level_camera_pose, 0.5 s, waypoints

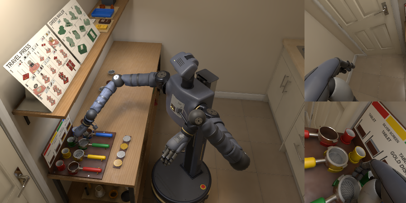R -506 1380 1143, -2 100 -1, -84 -2 -54, 53, tips 14 11 124, 24 80 125, 6 78 124, -10 40 66, -21 39 60. L 89 955 711, -1 100 0, 84 0 55, 96, tips 15 12 123, 21 -106 124, 4 -106 125, -13 -107 122, -28 -104 102. Base. Camera 1440, -1 66 75, 100 1 0
R373845536498600499416498446053t500500500i500500500m500500500r500500500l500500500 L522739428499600500584500555096t500500500i500500500m500500500r500500500l500500500 B500500500

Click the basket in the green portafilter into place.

R374839537500600500416500445052t501504501m501506504r499500500 L521739427500600500584500555096
